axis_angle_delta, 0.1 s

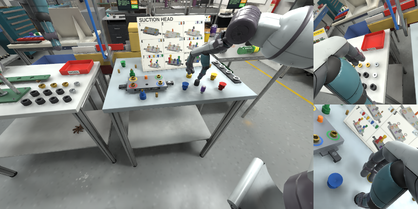R 532 -537 71, 0 0 -100, 99 -13 0, 40, tips 22 28 153, 34 88 155, 9 88 154. L 768 -45 265, 0 0 -100, -100 0 0, 119, tips 22 14 152, 30 -130 154, 6 -130 154. Base. Camera 240 -51 375, 55 -44 -71, -62 -78 0

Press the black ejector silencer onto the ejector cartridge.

right position: -1.3 -1.4 -0.8; rotation: 0.00 0.00 1.00 3.0; gripper: 4.0; thumb: 0.0 0.0 0.0; index: 0.0 0.0 0.0; middle: 0.0 0.0 0.0
left position: 0.0 0.0 0.0
